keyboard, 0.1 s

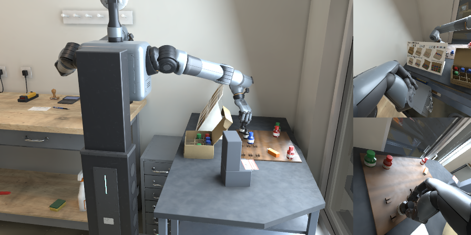R 388 637 1758, -9 99 11, 44 14 -89, 7, tips 16 30 123, 25 63 125, 6 44 70, -13 40 62. L -188 328 1803, 14 95 -29, -74 -9 -67, 0, tips 24 -44 80, 23 -47 124, 6 -44 75, -13 -40 67. Base. Camera 723, 0 33 94, 100 0 0

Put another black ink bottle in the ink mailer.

R> a3 r25 s9 e1 x7 middle 0 0 -1 ring 0 0 -1
